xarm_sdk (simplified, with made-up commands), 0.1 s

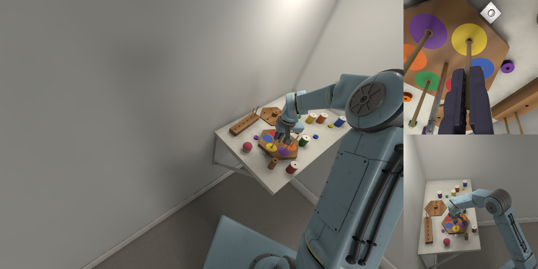R 571 101 105, 1 0 -100, -42 91 0, 4. Base. Camera 10 218 655, 59 28 -76, 43 -90 0
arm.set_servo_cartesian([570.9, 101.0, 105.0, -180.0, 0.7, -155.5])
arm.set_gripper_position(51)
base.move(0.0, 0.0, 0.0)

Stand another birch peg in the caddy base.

arm.set_servo_cartesian([571.8, 101.5, 103.0, -180.0, 0.7, -155.4])
arm.set_gripper_position(0)
